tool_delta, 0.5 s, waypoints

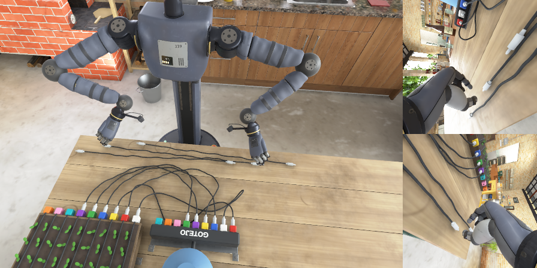R -460 935 679, -58 81 6, -13 -2 -99, 10, tips 15 29 124, 15 64 126, 7 43 74, -10 40 66, -21 39 60. L 287 942 576, 56 82 -10, 17 1 99, 10, tips 15 -29 124, 15 -65 125, 6 -44 74, -10 -41 66, -22 -40 59. Base. Camera 990, 0 79 61, 100 -1 0

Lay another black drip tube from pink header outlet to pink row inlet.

R516498523502500500500t500500500i500500500m500500500r500500500l500500500 L529500499500499499500t500501500i500500500m500500500r500500500l500500499 B500500500
